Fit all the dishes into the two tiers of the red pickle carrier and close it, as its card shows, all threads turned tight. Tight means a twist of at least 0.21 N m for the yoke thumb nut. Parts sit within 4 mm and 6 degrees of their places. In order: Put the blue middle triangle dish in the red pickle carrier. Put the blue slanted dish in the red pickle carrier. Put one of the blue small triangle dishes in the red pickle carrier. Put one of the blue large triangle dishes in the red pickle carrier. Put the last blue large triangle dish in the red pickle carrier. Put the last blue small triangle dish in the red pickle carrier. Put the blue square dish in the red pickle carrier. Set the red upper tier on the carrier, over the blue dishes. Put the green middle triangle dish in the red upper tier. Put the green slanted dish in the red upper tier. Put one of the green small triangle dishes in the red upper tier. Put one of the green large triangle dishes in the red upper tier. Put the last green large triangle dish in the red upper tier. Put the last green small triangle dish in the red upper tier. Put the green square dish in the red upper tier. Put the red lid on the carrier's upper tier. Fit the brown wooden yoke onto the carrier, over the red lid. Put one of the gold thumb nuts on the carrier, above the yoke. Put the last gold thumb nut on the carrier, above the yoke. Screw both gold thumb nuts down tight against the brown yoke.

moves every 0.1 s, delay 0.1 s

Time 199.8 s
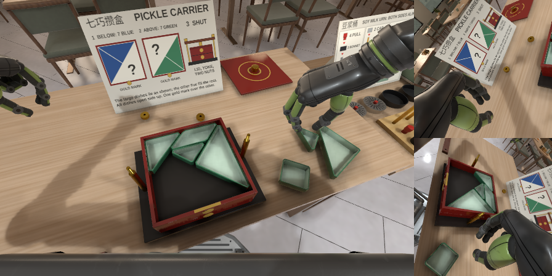C555 R555572310512599497405513527019t515530625i523564626m506563625r490540566l478539560e630547267 L411569320500600500462500407018t515470624i524436625m507436626r490460566l478461560e368550237 E500555

R541496510502528503500
R542497510503528502500
R541497510503528502500
R540498510503527502500
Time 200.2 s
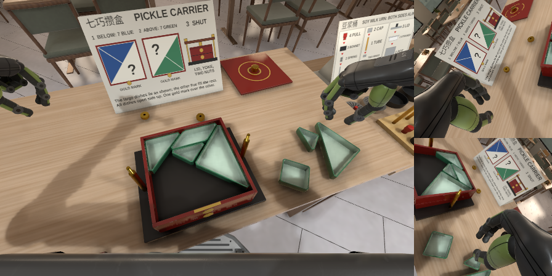C555 R573570315505600496424506565019t515530625i523564626m506563625r490540566l478539560e635548249 L411569320500600500462500407018t515470624i524436625m507436626r490460566l478461560e368550237 E500555

R536498509503524502500
R533499508502520502500
R525499506502515501500
R518500504502512500500
